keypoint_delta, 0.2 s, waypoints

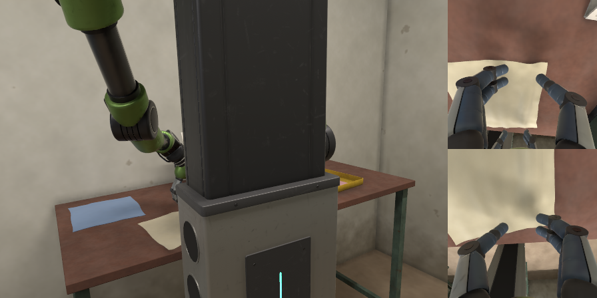R -60 431 1004, 0 100 -1, 87 1 50, 46, tips 0 -33 146, 12 31 147, -12 30 147. L -157 429 1176, -3 100 -1, 87 3 50, 46, tips 0 32 145, 12 -31 147, -12 -31 146. Base. Camera 474, -1 20 98, 100 4 0

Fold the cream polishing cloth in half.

R445475469492499495499502500t500500499i500500500m500501500 L444475468500501500492498496t500501500i500500500m500500500 B500500500
